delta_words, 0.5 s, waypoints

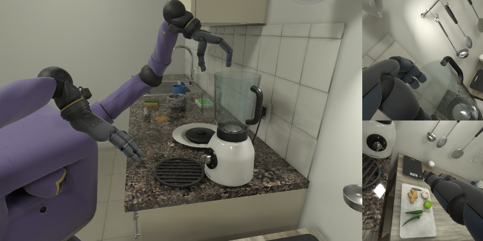R -186 289 505, -3 99 10, 94 6 -35, 26, tips 53 88 64, 26 129 85, 7 129 85. L 106 99 721, 22 97 -7, -94 23 25, 62, tips 17 -1 105, 26 -79 107, 7 -79 107. Camera 482, 0 37 93, 100 0 0

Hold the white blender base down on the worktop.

R right 92 down 39 away 51 tipaway 10 ccw 29 tipright 13t499501500i500500500m500500500 L away 1 open 1t500500500i500499500m500499500
